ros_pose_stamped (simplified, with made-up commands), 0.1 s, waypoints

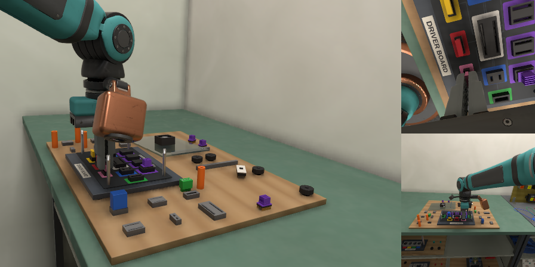R 385 351 52, 0 0 -100, 95 31 0, 4. Camera 411 -262 256, 24 94 -23, 97 -23 5
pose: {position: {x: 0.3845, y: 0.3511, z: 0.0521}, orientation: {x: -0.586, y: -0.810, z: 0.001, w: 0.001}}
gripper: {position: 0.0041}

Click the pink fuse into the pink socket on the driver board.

pose: {position: {x: 0.3845, y: 0.3511, z: 0.0541}, orientation: {x: -0.584, y: -0.812, z: 0.001, w: 0.001}}
gripper: {position: 0.0141}
